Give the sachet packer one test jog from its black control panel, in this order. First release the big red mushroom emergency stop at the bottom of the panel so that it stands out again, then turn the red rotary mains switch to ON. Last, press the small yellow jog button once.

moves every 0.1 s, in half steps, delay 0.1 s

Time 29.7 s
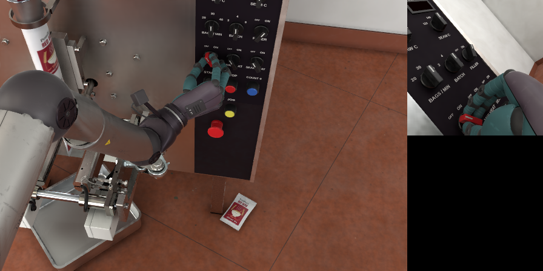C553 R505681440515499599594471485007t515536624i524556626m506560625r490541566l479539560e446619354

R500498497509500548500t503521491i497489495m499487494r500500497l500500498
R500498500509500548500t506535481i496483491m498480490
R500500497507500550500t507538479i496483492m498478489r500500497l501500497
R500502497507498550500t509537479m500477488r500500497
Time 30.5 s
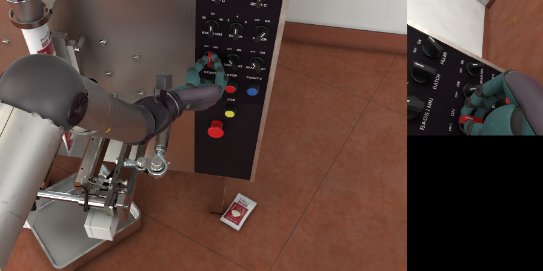C553 R505681440515499599594530486003t515538623i527553624m504559625r490540561l479540555e454604345

R499498498507500547500i493482491r500501497l500500498
R500498497507498532500
Rt506535480i494480490l500501498
Rm498483491r499501499
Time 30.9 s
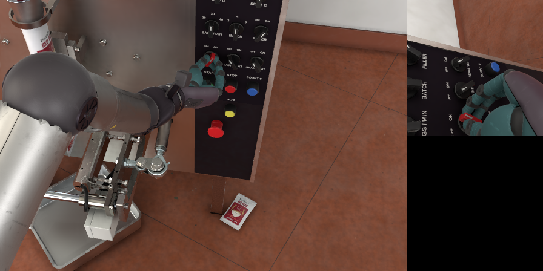C553 R505681440515500599582556487003t517538623i526555625m507557624r490541557l479540553e458599340

hold
hold
R496500498501500514500m505482490r500501499l500501500
R496500498503500528500
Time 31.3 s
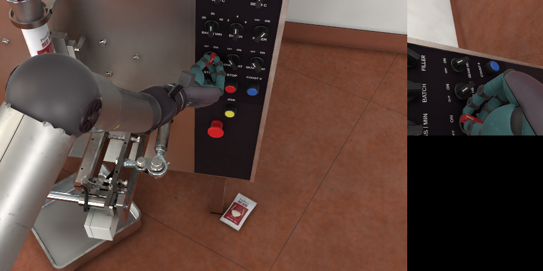C553 R505681440515499599581558488003t515538623i524555625m500557625r490542556l478541551e459599340

R496498498505500526500
hold
hold
hold
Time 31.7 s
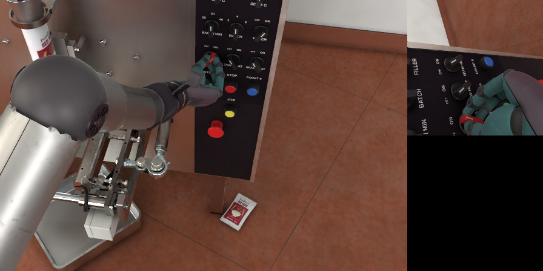C553 R505681440516499599573568489003t514538623i524554625m503558625r490543556l478542551e461597337

Rt505528487i496485493m502483491
Rt502510497i498495498m501494498
Rt500499500i500501500m500501500
Rt501497500i500504500m500503500
Rt500495500i500505500m499504500
Rt501494500i499507500m502505500r500500503l501498502
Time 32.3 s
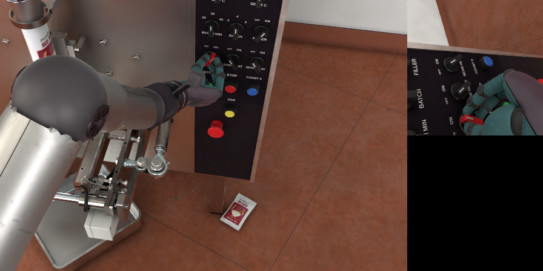C553 R505681440515499599572568489008t514536624i525556625m502561626r490543556l478542551e461597337

R499500498t501496500i499506500m502504499r500499504l500499503
Ri499503500m503503499r500498507l501498506
R501500494t500500501m503498500r500499504
R498498477r500501503l500500503
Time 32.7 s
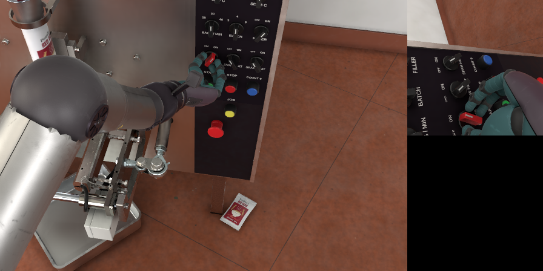C553 R505681440515499599572568489019t515531624i524563625m504566625r490541560l478540555e461597337

R496502458r500500502l500500502
R501522444499500496500r500500502
R511548442498500491500
R524578452498500487500r500499501l501500501
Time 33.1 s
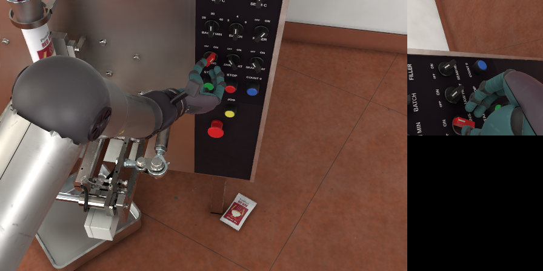C553 R505682434515500599573568489017t515531625i524563625m506563625r490541564l478539558e463595335

R532598466498500484500r500499501e531578525
R534608479498500484500e527596533
R534612489498500484500r500500501e521608534
R532610496498500484500e515612531
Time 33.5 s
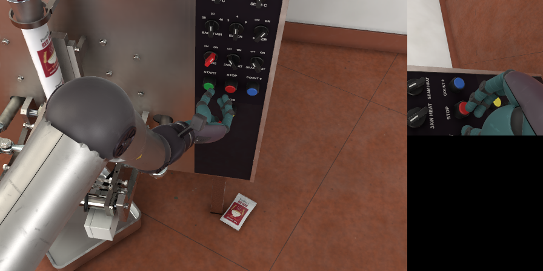C553 R510699427515500599579561488017t515531625i524563625m506563625r490540565l479539559e469608338

R528606501496500485500
R521592504498500487500
R515576506499500488500
R508546504
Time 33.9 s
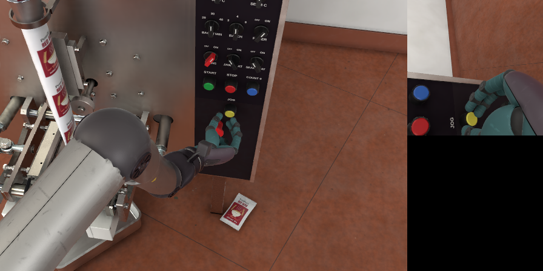C553 R515718428515500599584553487017t515531625i524563625m506563625r490540566l479539559e471627343

R504520502
hold
hold
hold
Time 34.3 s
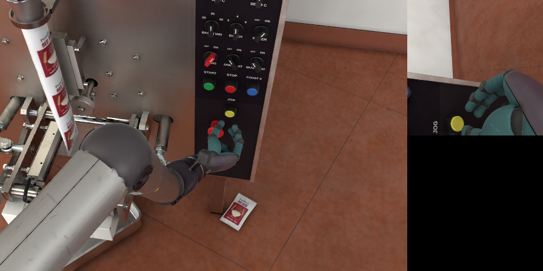C553 R516724428515499599586550487017t515531625i524563625m506563625r490540566l479539559e471635344

Rt505502500i501505501
Rt528514496i502522502m500512504r500499505l500500501
Rt546532484i503551493m500545503r498509534l499500516
Rt544547468i502563480m499573488r494551553l492520539
Rt519554458i501554472m498565479r493594530l483562537
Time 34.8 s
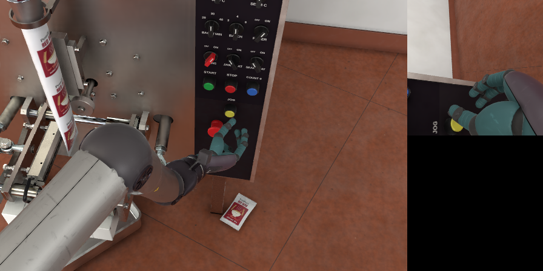C553 R516724428515499599585550487031t554551616i526601624m507594631r490542590l479538570e471635344

Rt494544464i500528480r495587499l479576511
Rt488524481i500511489r499549482l487557488
Rt492507496i498499501m499502498r500513491l497523487
Rt499493506i493478518m499478513r500494504l500505496
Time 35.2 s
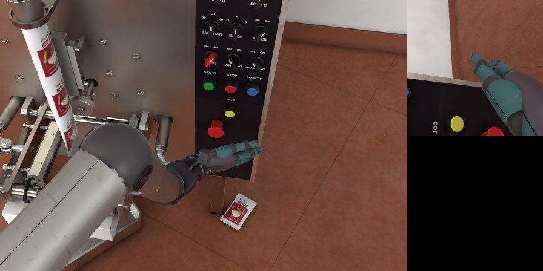C553 R516724428515499599585550487027t559602575i527641599m505646610r483638605l459616592e471635344

Rt494479512i490445529m499432513r502457516l503480512
Rt484465511i493421521m501406479r505415497l511443510
Rt471457501i497436507m502428453r506417460l517426479
Rt473464494i500466498m502469456r505451451l513448459
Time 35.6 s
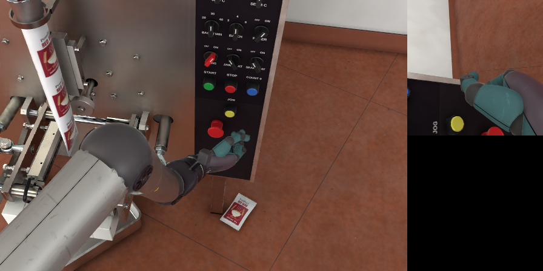C553 R516724428515499599585550487000t546576588i516574629m505558608r486568613l467575604e471635344

Ri500489498l509480466
Rm501499493l503498487
Rt496495498r500500494l501500494
R500498507t497497498i501494498r500501495
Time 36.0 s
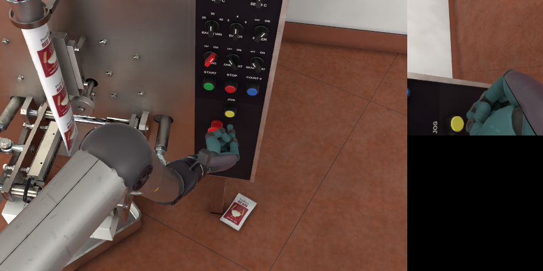C553 R516724428515499599585550487000t524547582i516554626m506543575r490539570l477538564e471635344

R502498519
R503498528
R504498529i500498500
R505498526i500498500
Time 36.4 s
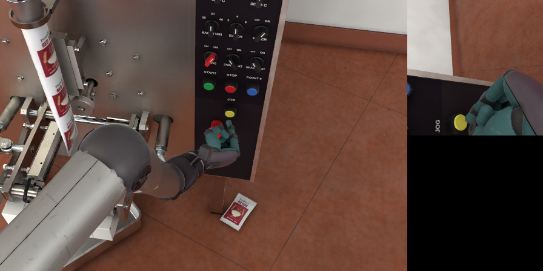C553 R517724432515499599585550487000t521544580i517548624m507543574r490540566l478539560e470636345

R504498522i500499500
R503498518
R502498516i500501500
R501498512
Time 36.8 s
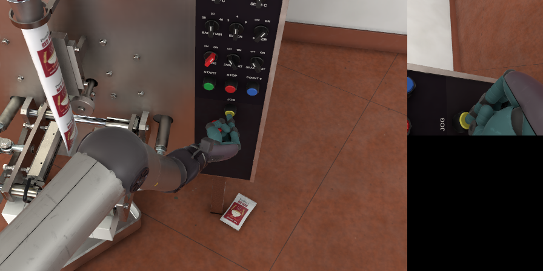C553 R518724436515499599585550487000t521544580i517546624m507543574r490540566l478539560e469638345

hold
hold
hold
R496496481i499503501
R493494458
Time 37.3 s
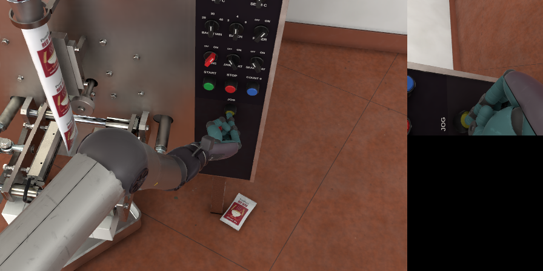C553 R518724437515499599585550487000t521544580i518545624m507543574r490540566l478539560e469639346

R492488432i499504501
R494484415i500502501e520454483
R496478408e520450480
R500476410e519450478
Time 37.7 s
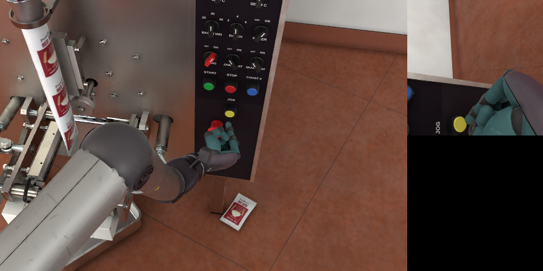C553 R517723427515500599585550487000t521544580i517547624m507543574r490540566l478539560e471633343

R503474420
R503476433
R502484459
hold
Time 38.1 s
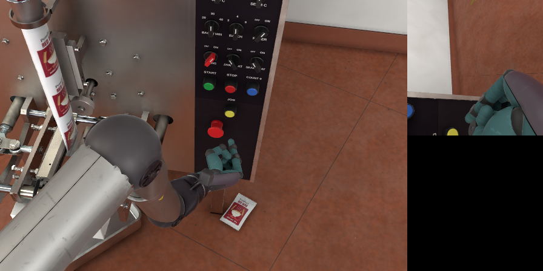C553 R517719412515500599585550487000t521544580i517548625m507543574r490540566l478539560e475624339

hold
R499498498
hold
hold
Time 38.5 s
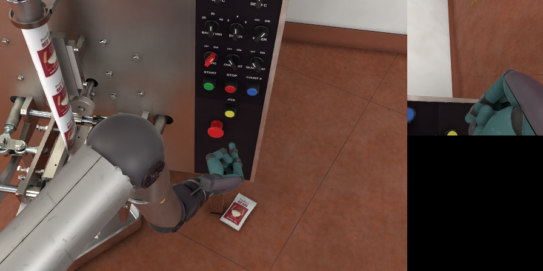C553 R517718410515499599585550487000t521544580i517548625m507543574r490540566l478539560e476623339

Rt500500508i499508502m499500504r500500501
Rt498492529i499527504m499503520r500498513l501498505
Rt495468542i501545502m498525542r499507537l500501526
Rt495449532i503542498m498549543r497544553l497525546
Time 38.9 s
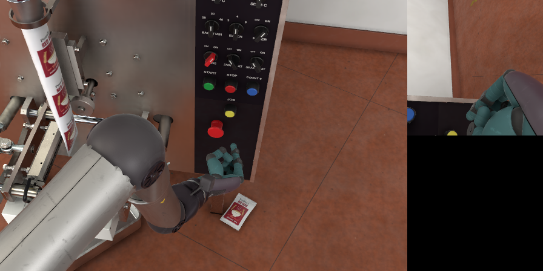C553 R517718409515499599585550487000t521544592i516559627m506543582r490539570l478538561e476623339

Rt497455514i505531495m499557527r498561540l493555539
Rt499473500m500533509r499551516l494562513
Rt499489498m500518500r500528500l498536496
Rr500513498l501513495
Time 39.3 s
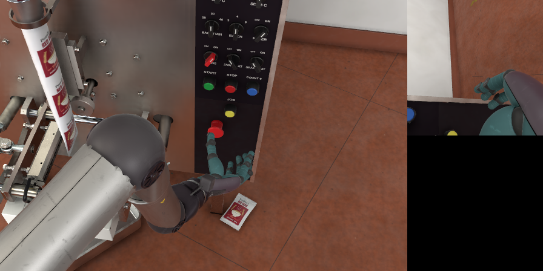C553 R517718409515499599585550487094t516492624i521602625m504599626r488594624l472588609e476623339

Rl501506497
Rr500502499
Rl500503498
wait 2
Rl499502499
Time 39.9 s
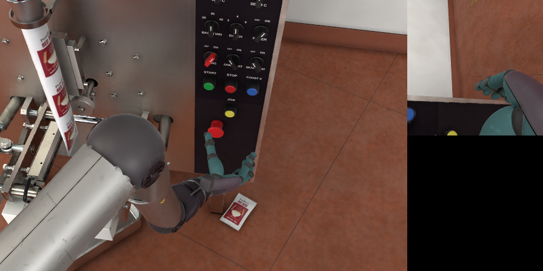C553 R517718409515499599585550487096t515487623i521605625m504606625r487607621l473602603e476623339

hold
hold
hold
hold
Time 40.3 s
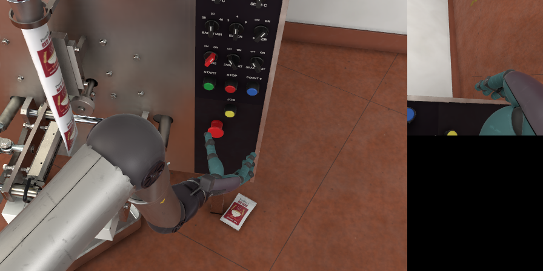C553 R517718409515499599585550487096t515487623i521605625m504606625r487607621l472604602e476623339

hold
hold
hold
hold
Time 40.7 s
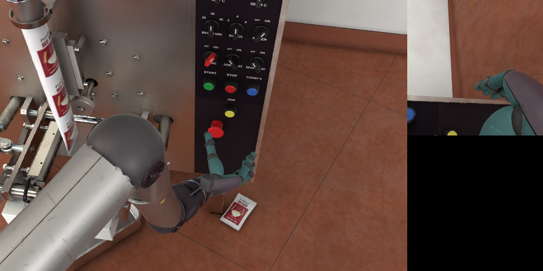C553 R517718409515499599585550487096t515487623i521605625m504606625r487607621l472604602e476623339

done
